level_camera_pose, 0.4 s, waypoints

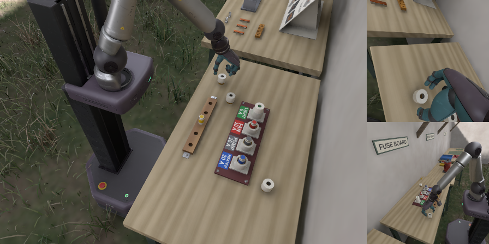R 173 785 875, -21 98 -5, 95 21 24, 52, tips 15 13 125, 24 80 125, 6 80 125, -10 40 65, -22 39 59. Base. Camera 848, 0 79 61, 100 0 0
R543696469479598495595521524052t500500500i500500500m500500500r500500500l500500500 B500500500

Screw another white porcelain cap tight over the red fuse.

R543697469480598495595521525051t500501500l501500500
